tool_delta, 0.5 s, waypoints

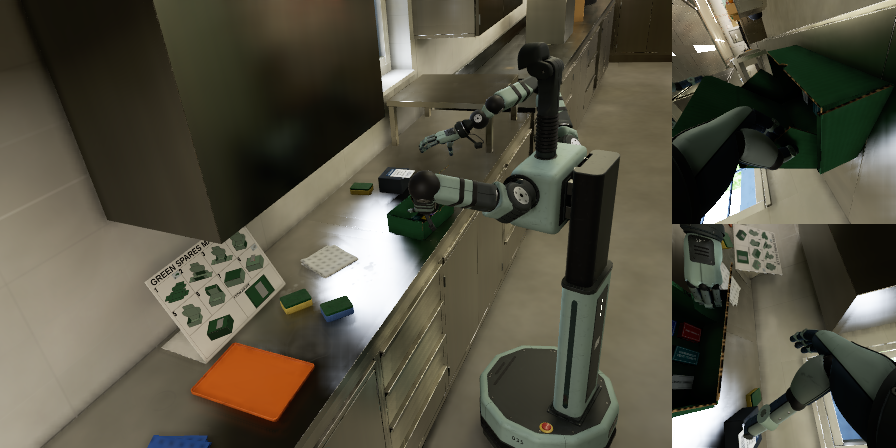R 274 805 1923, -42 85 33, -90 -35 -25, 81, tips 12 -24 96, 18 103 96, 3 103 97, -11 104 94. L 150 960 1786, -64 56 52, -59 7 -80, 0, tips 13 -34 103, 17 -46 104, 4 -46 104, -10 -45 102. Base. Camera 1975, -7 48 87, 99 14 0

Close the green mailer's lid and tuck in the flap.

R560569526503503508500t500500499i500500499m500500500r500500500 L500501501t501492497i500507497m500501500r500502499
